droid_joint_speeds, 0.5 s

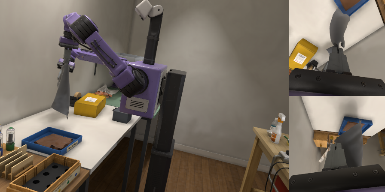R joints 93 36 93 79 -29 -82 -48, 574 -46 277, -6 69 -72, -95 -25 -17, 2. L joints 135 21 70 85 -18 -107 40, 492 48 400, 8 -4 -100, 78 63 4, 2. Torso joints 766. Base. Camera -146 1205 554, 15 -96 -22, -97 -19 17

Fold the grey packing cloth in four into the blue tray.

[0.15, -0.14, -0.08, -0.12, 0.00, -0.27, 0.05, 0.97, 0.15, 0.01, -0.20, 0.14, 0.07, 0.17, 0.53, 0.97, -0.001, 0.000, 0.000, 0.000]
